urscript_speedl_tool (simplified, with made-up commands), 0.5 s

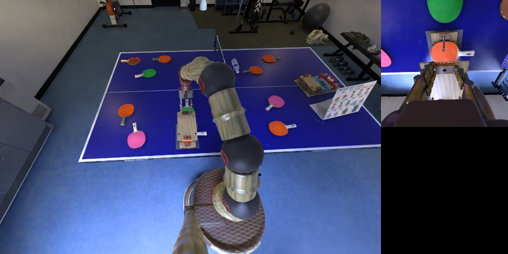R -29 764 569, 0 96 -29, 100 2 5, 49. Base. Head -3 60. Camera 1038, 0 87 49, 100 0 0

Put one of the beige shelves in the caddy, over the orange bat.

speedl(in_tool([0.008, 0.000, 0.027, 0.00, 0.00, 0.00]), a=5)
rq_move(178)
set_base([0.000, 0.000, 0.000])
set_head([0.00, 0.00])
